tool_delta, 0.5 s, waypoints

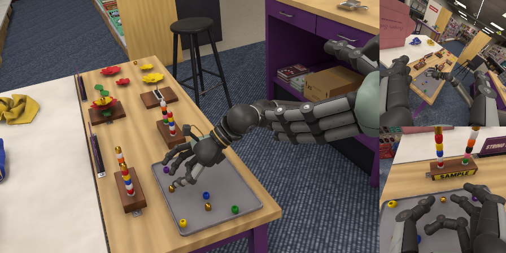R -114 616 740, -80 57 -16, -22 -3 98, 30, tips 0 -25 145, 23 49 147, 0 23 147, -23 -22 98. L 134 235 448, -63 15 76, 66 -41 63, 126, tips 0 76 145, 23 -74 147, 0 -74 147, -23 -74 147. Base. Camera 668, -7 53 85, 99 12 0

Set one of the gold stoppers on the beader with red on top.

R488500519500500500501t500500500i500500500m500500501r500500500 L500500500500500500500 B500500500
